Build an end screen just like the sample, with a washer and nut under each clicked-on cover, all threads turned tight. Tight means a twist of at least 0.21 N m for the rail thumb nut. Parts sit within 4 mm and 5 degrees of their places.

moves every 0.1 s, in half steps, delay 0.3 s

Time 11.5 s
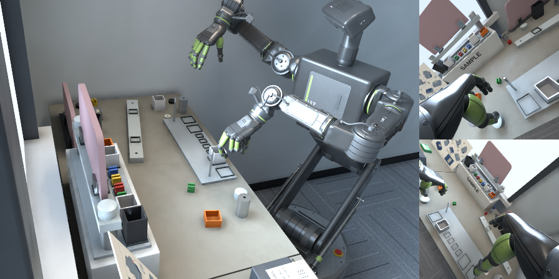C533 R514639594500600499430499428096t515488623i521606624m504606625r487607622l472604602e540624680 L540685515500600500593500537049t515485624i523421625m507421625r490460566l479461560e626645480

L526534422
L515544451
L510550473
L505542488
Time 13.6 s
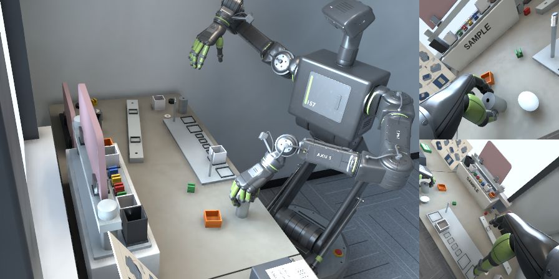C533 R514639594500600499430499428096t515488623i521606624m504606625r487607622l472604602e540624680 L547707489501600499592500538036t515481624i524430626m506431626r490460566l479461560e643657472

Lt501481496i499510498m499508498r500500497
L503494501t501481495i499511497m499509497r500500497l501499497
L501470502r500500497
L494440510r500500497l500500498
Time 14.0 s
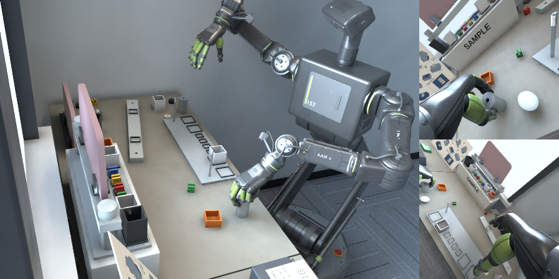C533 R514639594500600499430499428096t515488623i521606624m504606625r487607622l472604602e540624680 L547707489501600499592500538031t515477624i524431625m506431625r490460563l479461557e643657472

L477422539t502480495i498511497m500510497r500500497l500500498
L459416571l500500498
L448420589t503477494i498512497m500511496r500499497l500499498e419452536
L445424595t503474492i498514496m500512495l500499498e417452545
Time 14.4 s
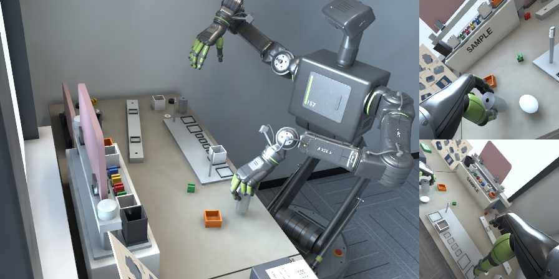C533 R514639594500600499430499428096t515488623i521606624m504606625r487607622l472604602e540624680 L546699491501600499592500538031t514477624i524432625m506431625r490460560l479460555e642655472

L443426596498500501500t503473492m500513495e417454556
L443426596499500503500r499499499l500499499e421454563
L449434591l500499499e425458570
L455442580e441454565
